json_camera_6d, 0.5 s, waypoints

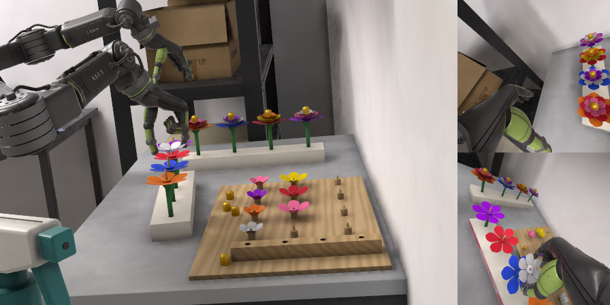R -124 -16 1454, 10 97 23, 84 -21 49, 36, tips 15 10 125, 14 79 125, 7 43 70, -10 41 63, -21 40 57. L -159 -206 1933, 10 97 24, -80 22 -56, 96, tips 15 12 123, 21 -106 124, 4 -106 125, -13 -107 122, -28 -104 102. Base. Camera 482, -10 -97 -24
{"right": {"position": [-0.124, -0.016, 1.454], "rotation": [-0.526, -0.147, 0.838, 0.844, -0.210, 0.493], "gripper": 0.036, "thumb": [0.015, 0.010, 0.125], "index": [0.014, 0.079, 0.125], "middle": [0.007, 0.043, 0.070], "ring": [-0.010, 0.041, 0.063], "little": [-0.021, 0.040, 0.057]}, "left": {"position": [-0.159, -0.206, 1.933], "rotation": [0.594, 0.137, -0.793, -0.799, 0.218, -0.561], "gripper": 0.096, "thumb": [0.015, 0.012, 0.123], "index": [0.021, -0.106, 0.124], "middle": [0.004, -0.106, 0.125], "ring": [-0.013, -0.107, 0.122], "little": [-0.028, -0.104, 0.102]}, "base": [0.000, 0.000, 0.000]}

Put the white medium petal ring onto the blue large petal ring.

{"right": {"position": [-0.131, -0.013, 1.459], "rotation": [-0.525, -0.141, 0.839, 0.844, -0.214, 0.492], "gripper": 0.021, "thumb": [0.015, 0.012, 0.125], "index": [0.015, 0.077, 0.125], "middle": [0.007, 0.043, 0.071], "ring": [-0.010, 0.041, 0.063], "little": [-0.021, 0.040, 0.057]}, "left": {"position": [-0.160, -0.207, 1.933], "rotation": [0.594, 0.136, -0.793, -0.799, 0.219, -0.561], "gripper": 0.096, "thumb": [0.015, 0.012, 0.123], "index": [0.021, -0.106, 0.124], "middle": [0.004, -0.106, 0.125], "ring": [-0.013, -0.107, 0.122], "little": [-0.028, -0.104, 0.102]}, "base": [0.000, 0.000, 0.000]}
